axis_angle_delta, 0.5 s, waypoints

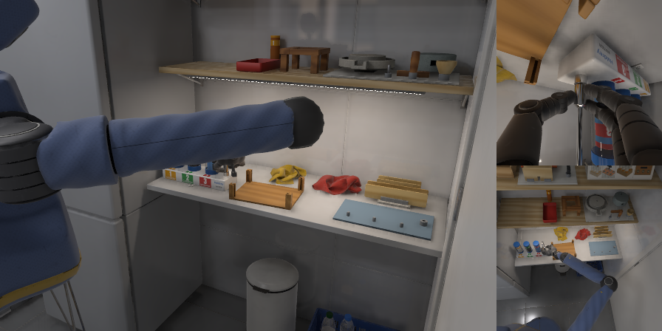R 866 200 94, 37 72 -58, -88 47 2, 12, tips 0 -17 175, 15 17 177, -15 18 177. Base. Camera -46 -1044 652, 60 73 -34, 77 -64 0

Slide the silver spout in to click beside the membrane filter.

position: 0.2 0.3 -0.9; rotation: 0.37 -0.11 -0.92 0.5; gripper: 0.0; thumb: 0.0 3.5 -2.0; index: 0.0 -2.9 -1.4; middle: 0.0 -3.0 -1.5
base: 0.0 0.0 0.0
